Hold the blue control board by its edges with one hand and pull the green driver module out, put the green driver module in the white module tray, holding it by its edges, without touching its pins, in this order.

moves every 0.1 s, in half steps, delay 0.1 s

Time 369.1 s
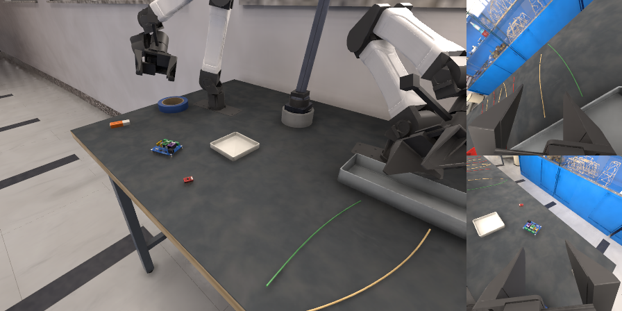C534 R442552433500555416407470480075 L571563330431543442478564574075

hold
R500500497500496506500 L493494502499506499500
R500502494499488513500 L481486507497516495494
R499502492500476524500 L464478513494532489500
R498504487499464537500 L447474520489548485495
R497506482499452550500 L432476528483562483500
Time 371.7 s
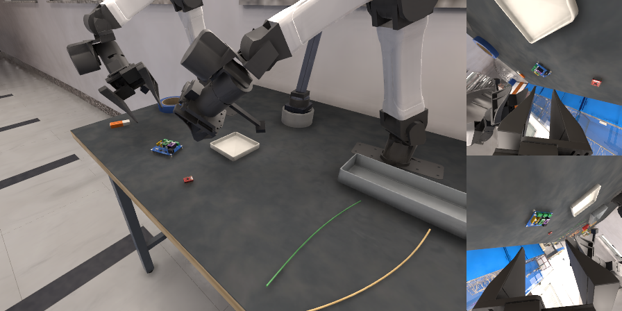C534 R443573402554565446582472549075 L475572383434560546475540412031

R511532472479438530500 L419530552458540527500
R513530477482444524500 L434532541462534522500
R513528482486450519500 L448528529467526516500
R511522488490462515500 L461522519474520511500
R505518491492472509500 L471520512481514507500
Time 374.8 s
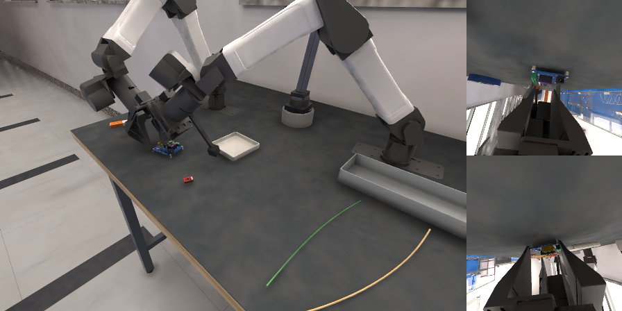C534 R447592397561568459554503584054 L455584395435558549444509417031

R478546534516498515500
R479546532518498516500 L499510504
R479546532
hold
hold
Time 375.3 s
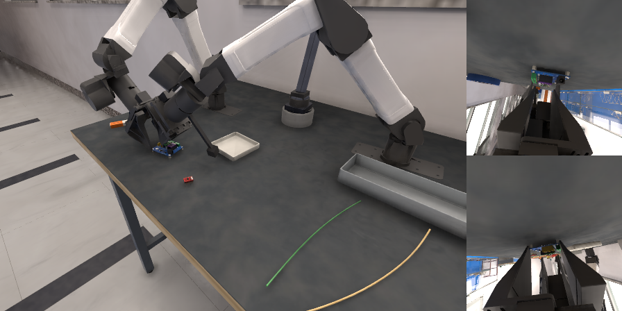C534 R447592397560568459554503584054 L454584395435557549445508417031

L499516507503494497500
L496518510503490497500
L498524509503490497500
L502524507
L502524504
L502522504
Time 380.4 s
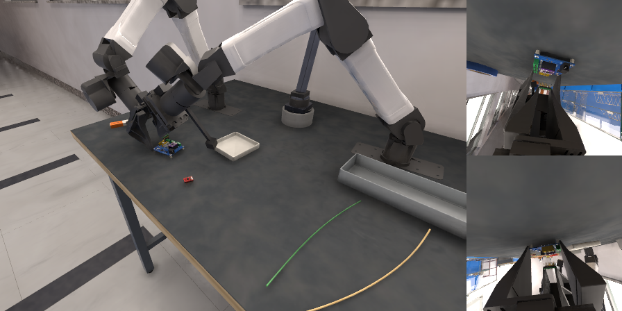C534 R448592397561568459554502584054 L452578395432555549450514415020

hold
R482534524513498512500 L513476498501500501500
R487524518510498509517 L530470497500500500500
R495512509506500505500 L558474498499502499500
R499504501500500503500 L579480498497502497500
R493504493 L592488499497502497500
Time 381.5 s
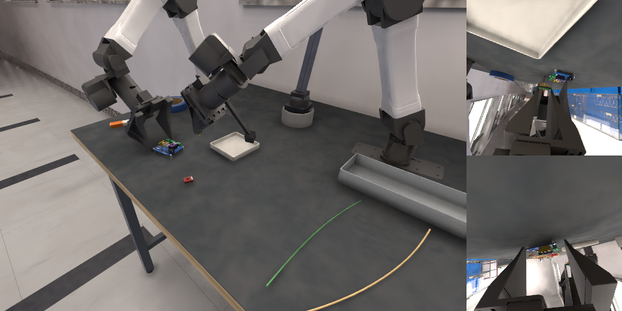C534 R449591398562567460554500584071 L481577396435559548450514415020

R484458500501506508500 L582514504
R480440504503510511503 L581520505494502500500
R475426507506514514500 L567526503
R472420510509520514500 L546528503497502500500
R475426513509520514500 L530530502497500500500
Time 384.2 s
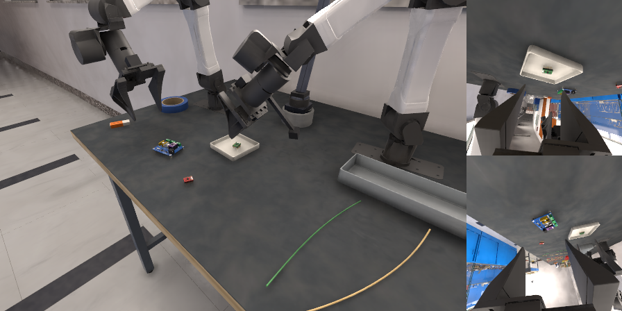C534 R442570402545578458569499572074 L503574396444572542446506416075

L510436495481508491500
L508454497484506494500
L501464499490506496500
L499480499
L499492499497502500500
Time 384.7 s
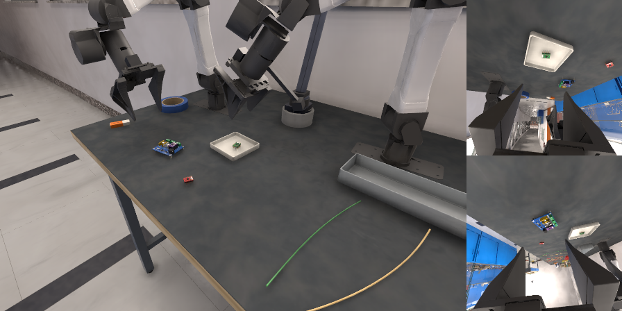C534 R442570402545578458569499572074 L505564395450578536442501419075

hold
L500500500
hold
hold
hold
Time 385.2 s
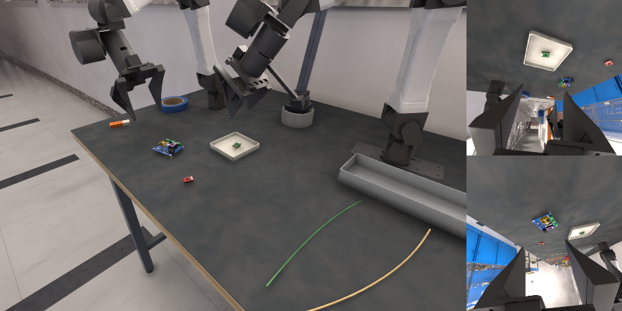C534 R442570402545578458569499572074 L505564395450579536442501419075

hold
hold
hold
hold
hold
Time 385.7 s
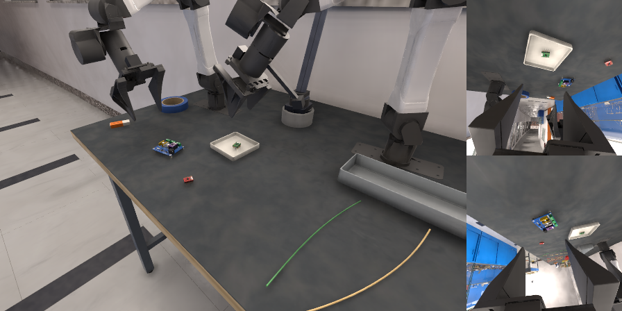C534 R442570402545578458569499572074 L505564395450578536442501419075

done
